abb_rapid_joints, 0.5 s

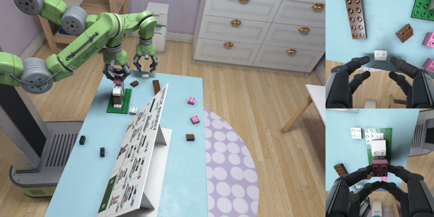R joints -24 -4 43 82 116 161 -37, 432 0 858, 1 13 -99, -99 12 1, 25, tips 18 -20 146, 18 21 146, -18 6 141, -18 -4 141. L joints -4 13 35 51 137 124 141, 556 162 772, 0 0 -100, -100 -1 0, 42, tips 19 29 147, 18 -29 147, -18 -29 147, -18 29 146. Torso joints 666. Base. Camera 529 -751 1498, 10 65 -75, 99 -7 7
T_ROB_R: MoveAbsJ [-24.3,-4.1,42.6,81.8,116.1,161.1,-36.7], vmax, fine, tool0;
T_ROB_R: g_MoveTo 24.6;
T_ROB_R: Set_thumb [18.5,-20.0,145.7];
T_ROB_R: Set_index [18.4,20.7,145.9];
T_ROB_R: Set_middle [-18.4,5.6,141.2];
T_ROB_R: Set_ring [-18.4,-4.1,140.8];
T_ROB_L: MoveAbsJ [-4.2,12.9,34.7,51.2,136.7,124.0,141.5], vmax, fine, tool0;
T_ROB_L: g_MoveTo 42.0;
T_ROB_L: Set_thumb [18.6,29.1,146.7];
T_ROB_L: Set_index [18.4,-28.9,146.7];
T_ROB_L: Set_middle [-18.4,-28.8,146.6];
T_ROB_L: Set_ring [-18.4,28.8,146.4];
Set_torso [665.5];
Set_base [0.0,0.0,0.0];

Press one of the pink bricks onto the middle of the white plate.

T_ROB_R: MoveAbsJ [-24.2,-3.8,41.8,82.1,116.5,160.7,-36.3], vmax, fine, tool0;
T_ROB_R: g_MoveTo 9.5;
T_ROB_R: Set_thumb [18.5,9.0,131.7];
T_ROB_R: Set_index [18.4,-21.4,122.0];
T_ROB_R: Set_middle [-18.4,-19.5,125.2];
T_ROB_R: Set_ring [-18.4,19.9,125.8];
T_ROB_L: g_MoveTo 42.2;
T_ROB_L: Set_thumb [18.6,29.2,146.7];
T_ROB_L: Set_index [18.4,-28.8,146.7];
T_ROB_L: Set_middle [-18.4,-28.5,146.3];
T_ROB_L: Set_ring [-18.4,28.5,146.7];
Set_base [-0.1,0.0,0.0];
